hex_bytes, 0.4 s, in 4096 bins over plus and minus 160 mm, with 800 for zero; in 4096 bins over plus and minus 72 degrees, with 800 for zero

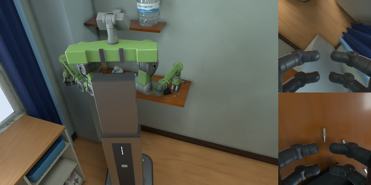R 286 1142 1486, 0 100 -1, -46 0 -89, 14, tips 18 -15 130, 18 15 131, -18 15 131, -18 -15 131. L -647 1023 1484, 0 100 1, -95 0 -31, 14, tips 18 15 131, 18 -14 130, -18 -14 130, -18 15 130. Base. Camera 2093, -3 61 79, 100 4 0

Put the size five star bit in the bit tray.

82280C855800800800E3F800800800800800800800800800800800800800800800800800800E37800800800800800800800800800800800800800800800
